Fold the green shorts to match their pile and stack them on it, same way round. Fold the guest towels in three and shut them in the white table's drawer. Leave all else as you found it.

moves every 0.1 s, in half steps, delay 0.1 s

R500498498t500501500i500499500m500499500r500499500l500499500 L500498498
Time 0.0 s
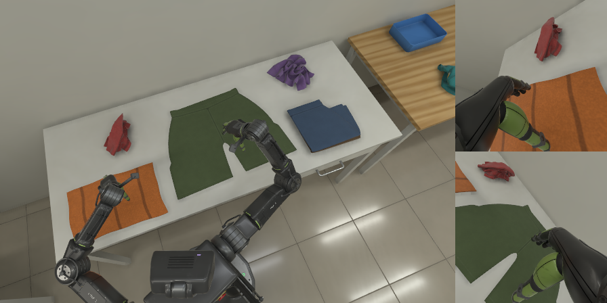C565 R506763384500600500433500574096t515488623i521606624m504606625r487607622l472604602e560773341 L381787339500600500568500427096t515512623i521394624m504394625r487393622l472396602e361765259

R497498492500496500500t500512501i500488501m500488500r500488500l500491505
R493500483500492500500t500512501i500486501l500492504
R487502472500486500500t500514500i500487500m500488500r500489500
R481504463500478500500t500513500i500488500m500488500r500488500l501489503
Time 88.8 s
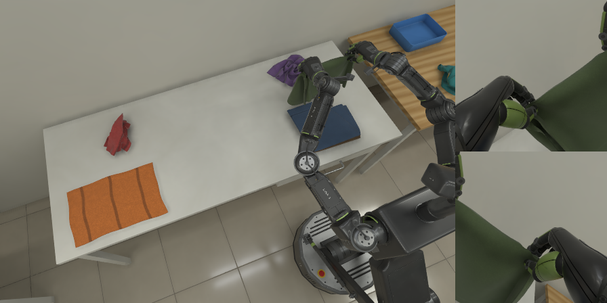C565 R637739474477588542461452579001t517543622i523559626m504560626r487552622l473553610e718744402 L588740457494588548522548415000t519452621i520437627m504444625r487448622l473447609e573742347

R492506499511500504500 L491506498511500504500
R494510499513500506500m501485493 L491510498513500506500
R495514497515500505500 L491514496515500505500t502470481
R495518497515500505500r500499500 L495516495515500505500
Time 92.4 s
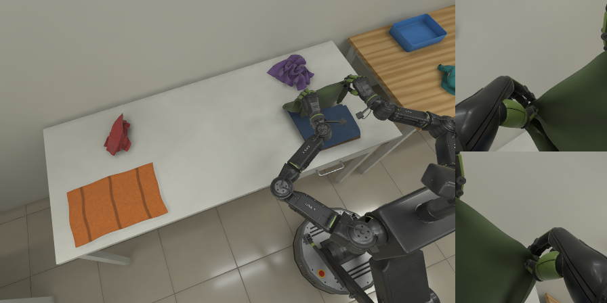C565 R640768460467565569469424557001t517544622i522560627m505560627r487550622l473552609e739773400 L591769442484564575514577437000t520452621i523437627m503445624r487448622l473447609e554774332

R514518465 L512520465
R512516465502500502500 L514516465502500500500
R512518465 L512518465
R512518465 L510518468
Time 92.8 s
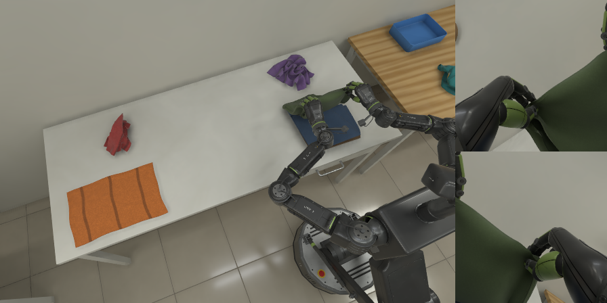C565 R643772453467563570470423556001t517544622i523560627m505560627r487550622l473552609e742775398 L593773435484564576514577438000t520452621i523437627m503445624r487448622l473447609e552777328

R512518467 L512520467
R512520467 L512520467502500502500
R512522467 L512522467e495510487
R510522468502500500500 L510522468
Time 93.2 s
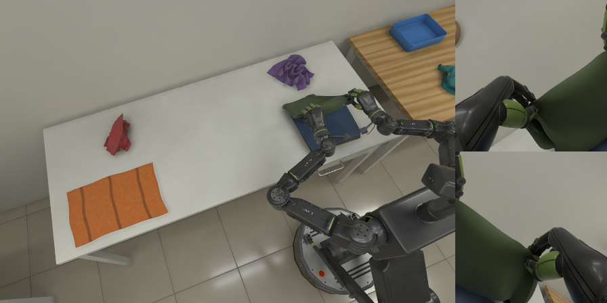C565 R645776446467563570470422555001t517544622i523560627m505560627r487550622l473552609e745779396 L596777428484563576514578439000t520452621i523437627m503445624r487448622l473447609e551781325

R513522469 L511522470
R513524469e515508491 L511524470
R513522469 L513524469
R510524468m500484492 L512524467
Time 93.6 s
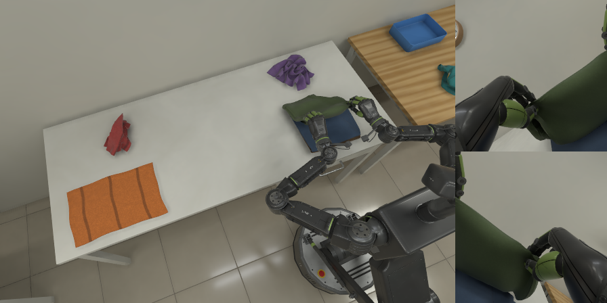C565 R648782440467562571470422555001t518544622i523560627m505560627r487550622l473552609e748781394 L598782422484562576513578439000t520452621i523437627m503445624r487448622l473447609e550784322

R511524470 L511524470502500500500
R511524470502500502500 L511524470
R511524470 L511526470502500502500
R511526470 L511526470
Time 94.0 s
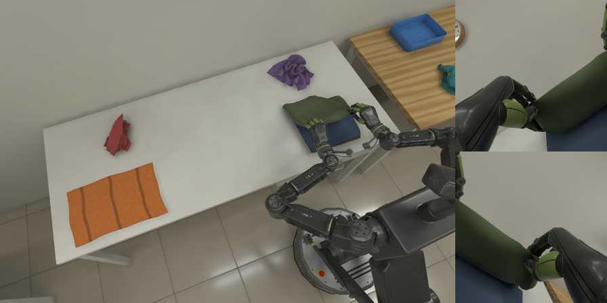C565 R650787434467562571470421554001t517544622i522560627m505560627r487550622l473552609e751785392 L601788416484562577513579440000t520452621i523437627m503445624r487448622l473447609e550788318

R511524472502500502500 L511526472502500502500
R511526472 L511526472e500516488
R511526470502500500500e510512490 L511526472502500500500e497514486
R511526470502500500500e513510492 L511524472502500502500
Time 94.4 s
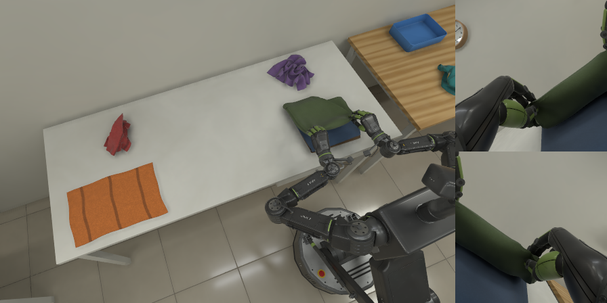C565 R652793428466560572471420553001t517544622i522560627m505560627r487550622l473552609e753789389 L603794410483560578513580441000t520452621i523437627m503445624r487448622l473447609e550793315

R511524472504500501500 L511524470502500502500
R513526471i497472487 L511526470
R513524469500500500500 L511524470
R511522470 L511522472
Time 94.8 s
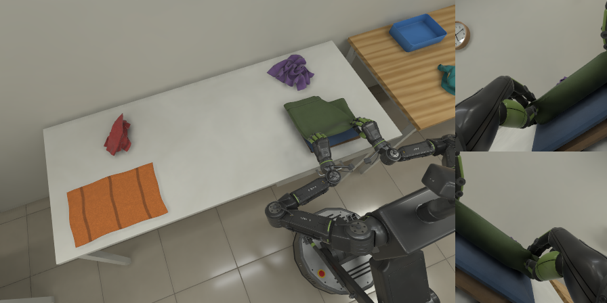C565 R655799422466559573471419551001t517544622i522560627m505560627r487550622l473552609e755792386 L605800404483559579512581442000t520452621i523437627m503445624r487448622l473447609e550796311

R509520474 L509520474
R507514480 L508516478
R505508485 L505510485
R502504489 L502506491
